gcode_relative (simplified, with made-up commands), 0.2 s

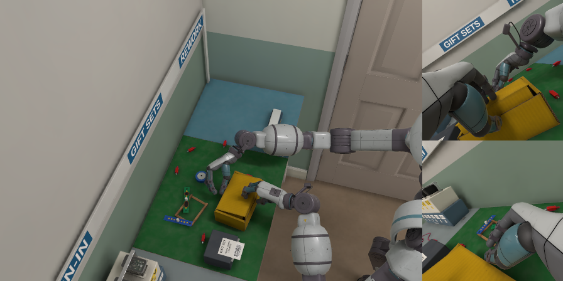R 844 121 75, -32 76 -57, 92 39 0, 7, tips 23 43 154, 30 70 155, 6 71 154. L 682 109 108, 53 1 -85, -85 -3 -53, 38, tips 21 -30 153, 30 -88 154, 6 -89 154. Camera 378 973 1686, 30 -53 -79, -90 -43 -5

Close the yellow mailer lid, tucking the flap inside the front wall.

T1 G91 G1 X0.0 Y-0.1 Z0.0 A0.0 B0.0 C0.0 S4.3
T1 M100 (thumb) 0.0 1.1 -0.9
T2 G91 G1 X-2.7 Y-0.8 Z-10.2 A0.0 B1.2 C0.0 S38.8
T2 M100 (thumb) -0.2 1.6 0.1
T2 M100 (index) 0.0 -0.3 1.0
T2 M100 (middle) 0.0 0.6 0.2
